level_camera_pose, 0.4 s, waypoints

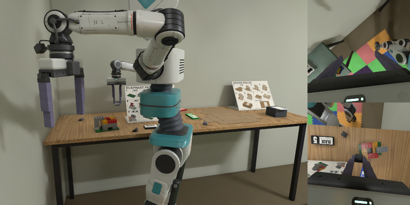R -253 293 1461, 3 99 -14, -99 1 -17, 31. L -255 165 606, 0 100 0, 27 0 96, 128. Base. Camera 1257, 0 20 98, 100 -1 0
R437573615503599486401501483031 L436541401500600500527500596128 B500500500

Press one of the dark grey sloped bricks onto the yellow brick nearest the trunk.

R420583597505599487408500461000
